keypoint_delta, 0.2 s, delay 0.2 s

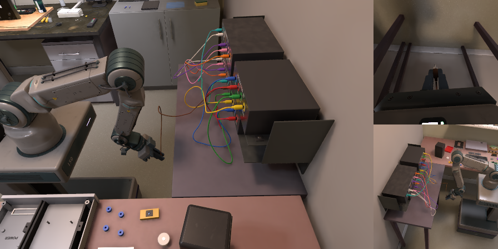R -153 832 639, 61 79 7, -16 3 99, 11. Base. Camera 1427, -3 70 71, 100 4 0

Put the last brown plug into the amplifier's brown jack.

R527362502448531505451530483 B500500500
